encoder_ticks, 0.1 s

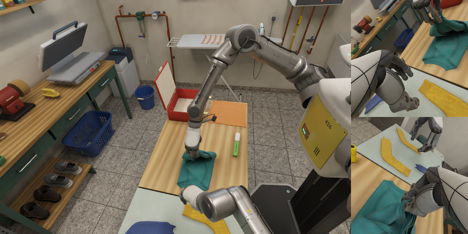R joints 126 27 -140 94 -158 -21 -82, 600 -27 154, -2 -9 -100, 24 97 -9, 0, tips 17 42 135, 26 55 136, 6 54 137, -11 51 132. L joints 45 68 -45 125 66 -61 22, 595 230 163, 0 0 -100, -74 68 0, 50, tips 13 -18 134, 25 -84 135, 7 -84 135, -11 -84 131. Torso joints 713. Base. Camera 568 549 934, 14 -73 -67, -99 -10 -10
3476,2353,456,3121,251,1813,1112,0,17,42,135,26,55,136,6,54,137,-11,51,132,2558,2820,1539,3472,2803,1354,2301,50,13,-18,134,25,-84,135,7,-84,135,-11,-84,131,713,0,0,2048

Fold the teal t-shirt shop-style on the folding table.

3480,2389,439,3154,251,1823,1095,0,19,60,129,23,44,132,6,47,133,-11,52,132,2582,2779,1523,3472,2784,1334,2315,50,13,-18,134,25,-84,135,7,-84,135,-11,-84,131,713,3,12,2065
